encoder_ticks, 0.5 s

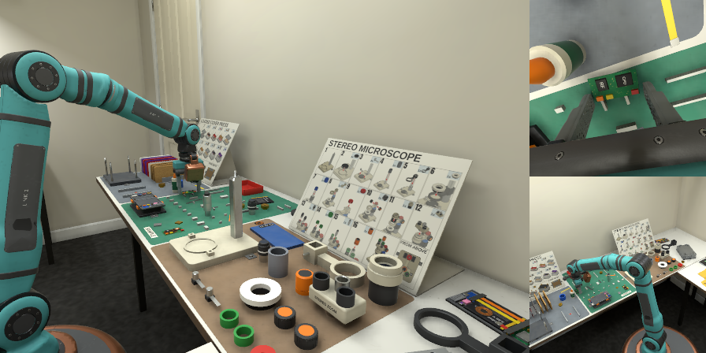R joints 18 9 106 0 65 121, 682 -203 801, -1 1 -100, 65 -76 -1, 66. Base. Camera -507 -795 1182, 94 22 -24, 23 -97 0
2256,2150,3257,2053,2789,3422,66,0,0,2048

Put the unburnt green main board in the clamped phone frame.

2256,2150,3256,2053,2790,3422,60,0,0,2048
